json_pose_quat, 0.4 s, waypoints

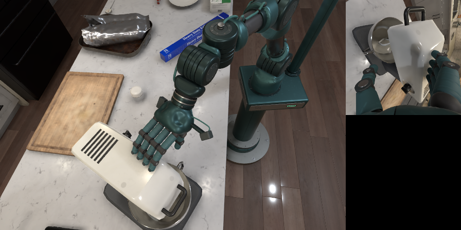R 566 -509 1250, 51 -43 -74, 48 -57 67, 122, tips 0 -72 144, 35 69 147, 12 69 147, -12 68 147, -35 69 147. Camera 781 -426 1790, -51 -8 -85, 1 99 -10
{"arm": {"position": [0.566, -0.509, 1.250], "rotation": [0.316, 0.869, 0.340, 0.172], "gripper": 0.122, "thumb": [0.000, -0.072, 0.144], "index": [0.035, 0.069, 0.147], "middle": [0.012, 0.069, 0.147], "ring": [-0.012, 0.068, 0.147], "little": [-0.035, 0.069, 0.147]}}

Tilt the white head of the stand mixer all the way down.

{"arm": {"position": [0.568, -0.500, 1.234], "rotation": [0.319, 0.869, 0.358, 0.124], "gripper": 0.121, "thumb": [0.000, -0.071, 0.144], "index": [0.035, 0.068, 0.147], "ring": [-0.012, 0.068, 0.146]}}
